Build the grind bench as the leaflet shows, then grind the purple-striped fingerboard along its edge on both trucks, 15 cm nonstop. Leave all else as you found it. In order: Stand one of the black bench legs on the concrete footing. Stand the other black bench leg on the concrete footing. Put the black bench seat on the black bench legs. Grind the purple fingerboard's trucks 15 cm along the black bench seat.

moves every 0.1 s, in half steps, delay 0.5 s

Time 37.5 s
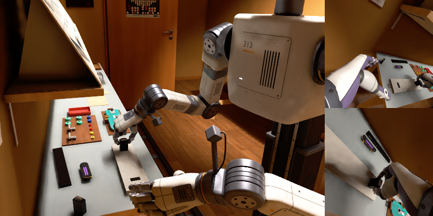C521 R463625476487594531406498467014t515528624i516568625m506545563r490542556l478542551e547604525 L497600379468547582590489542096t515512623i521394624m504394625r487393622l472396602e613603346

R500506500
hold
R500504500
hold
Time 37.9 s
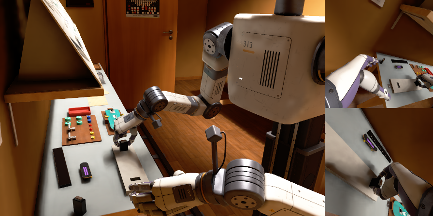C521 R463627476487594531406498467014t515528624i516568625m506545563r490542556l478542551e548604525 L497600379468547582590489542096t515512623i521394624m504394625r487393622l472396602e613603346

hold
R500500500
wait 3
R500500500
hold
hold
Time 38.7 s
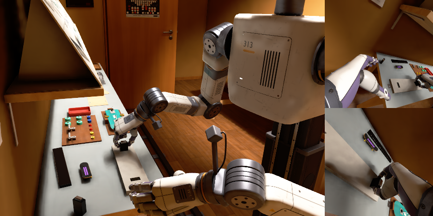C521 R463628476487594531406498467014t515528624i515568625m506545563r490542556l478542551e549604525 L497600379467547582590489542096t515512623i521394624m504394625r487393622l472396602e613603346

hold
Rt502516496i502482495r500501500
R500502500t501507498i501492498
Rt500499500i500501500r500499500
R500504500t500497500i500503500r500499500
Rt500496500i500505500
Rt500489500i500509500m500499504r500499504l501498502
Rt500491500i500507500m500500506r500499503l501498505
Ri500503500m500500506r500499507l500499504
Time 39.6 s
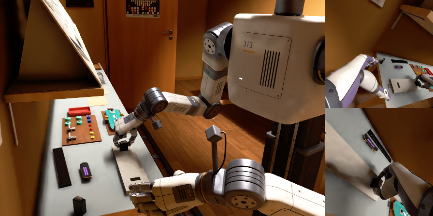C521 R463628476487594531406498467014t515527624i515568625m506545563r490543556l478542551e549604525 L497600379468547582590489542096t515512623i521394624m504394625r487393622l472396602e613603346

Rm500500506l500499503
R500498500m500499505r500500504l500500502
R500496500m500499504r500500502
R500474500r500500502l501500502
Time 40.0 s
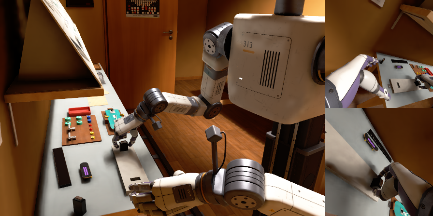C521 R463628476487594531406498467020t514524624i515573625m506545563r490542556l478542551e549604525 L497600379468547582590489542096t515512623i521394624m504394625r487393622l472396602e613603346

R500448496r500500502
R492438470493508501500l500500502
R483446437482518499500l500500502
R478468409475524500500
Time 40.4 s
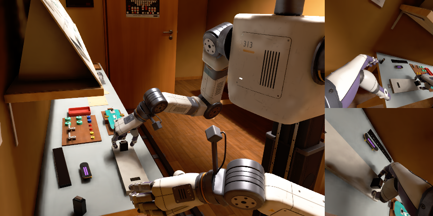C521 R463628476487594531406498467030t514516624i515577625m506544572r490540564l478539556e549604525 L497600379468547582590489542096t515512623i521394624m504394625r487393622l472396602e613603346

R474488396472526500500
R475500391472528500500
R475500391470530499500e459512410
R475500391470530499500e441498441
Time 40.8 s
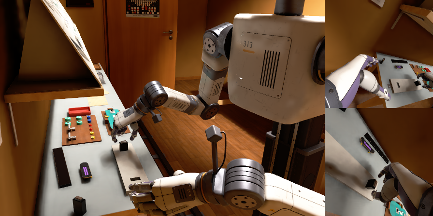C521 R462620474487595529405497469030t514516624i515577625m506544574r490540566l479539558e544605523 L497600380467547582590489542096t515512623i521394624m504394625r487393622l472396602e613603346

R474502393472528500500e434490458
R475504394472528500500e444490449
R475502391469528501500e446488446
R476502389468528500500e442484448
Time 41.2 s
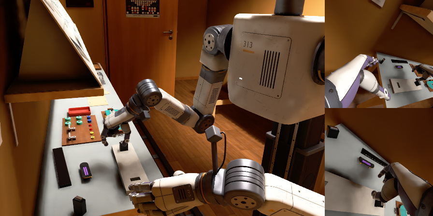C521 R457616454491599513401493487030t514516624i515577625m506544574r490540566l479539559e536612501 L497600379468547582590489542096t515512623i521394624m504394625r487393622l472396602e613603346

R476500392469530501500e439478454
R476504397470528499500e441472455
R478506402472526500500e444470457
R484512424478520502500e455476470
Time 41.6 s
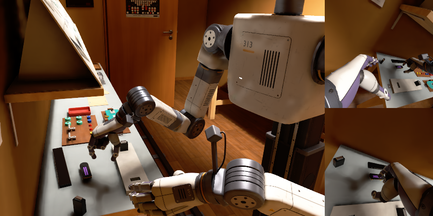C521 R452617431492600496401493509030t514516624i515577625m506544574r490540566l479539559e524611490 L497600379468547582590489542096t515512623i521394624m504394625r487393622l472396602e613603346

R490518453486514501500e469482485
R494516478e483490497
R497508494496502500500
R500502500
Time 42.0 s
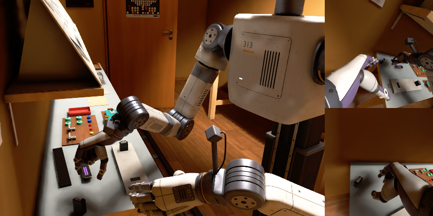C521 R447617409489597477404496529030t514516624i515577625m506544574r490540566l479539559e512606479 L497600379467547582590489542096t515512623i521394624m504394625r487393622l472396602e613603346

hold
hold
hold
R500512500t501502500i500499500
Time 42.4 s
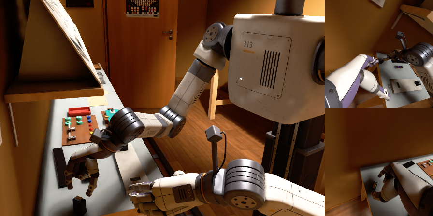C521 R444620397486594468408499540030t514516624i515577625m506544574r490540566l479539559e505602475 L497600379467547582590489542096t515512623i521394624m504394625r487393622l472396602e613603346

R500526500t501509499i501492499m500500499r500500499l500500499
R499534497t501504500i500497500m500499500r500499500l501500500
R498532499t501511499i501489499m500500498r500500498l500500498
R498530499t499497501i499503501m500500501r500500501l500500501
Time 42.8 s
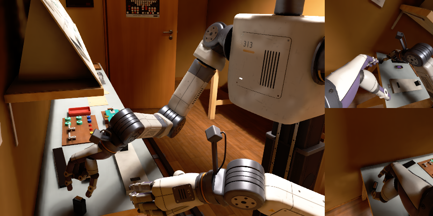C521 R444620397486593467408500540030t514516624i515577625m506544574r490540566l479539559e506603475 L497600379468547582590489542096t515512623i521394624m504394625r487393622l472396602e613603346

R500524500t499496501r500500501l500500501
R500514500t499494501r500500501
R500506500
Rt500499500
